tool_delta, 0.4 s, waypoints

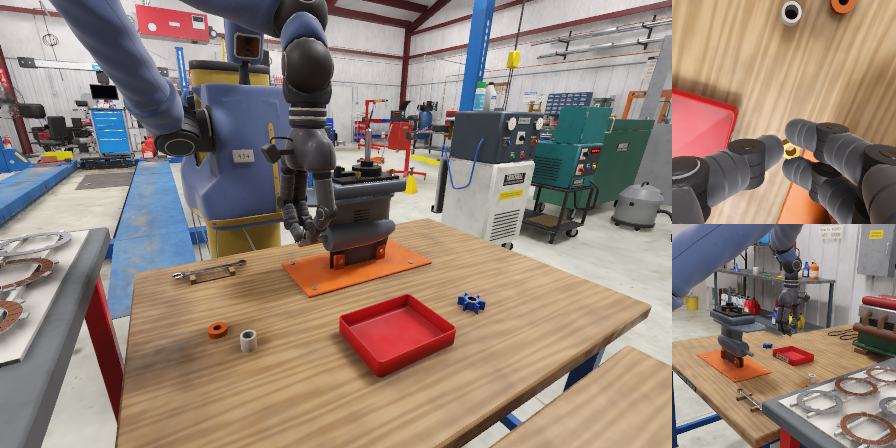R -47 197 522, -1 100 1, -68 -1 73, 0, tips 0 -12 176, 15 10 178, -15 10 178. Camera 384, 1 33 94, 100 -2 0

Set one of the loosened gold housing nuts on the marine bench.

R535486614501500500501t500504498i500498499m500498499
